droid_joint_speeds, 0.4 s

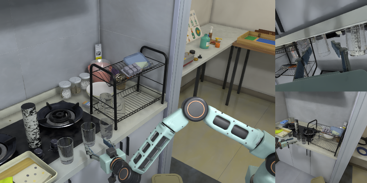R joints 7 64 34 87 49 -82 -45, 767 -39 43, 73 -66 -17, 67 75 -1, 81. Torso joints 243. Base. Camera 378 868 860, 20 -86 -48, -97 -25 4

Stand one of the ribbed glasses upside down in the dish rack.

[-0.01, 0.10, -0.07, -0.15, -0.06, 0.05, 0.00, 0.41, 0.000, 0.000, 0.000, 0.000]
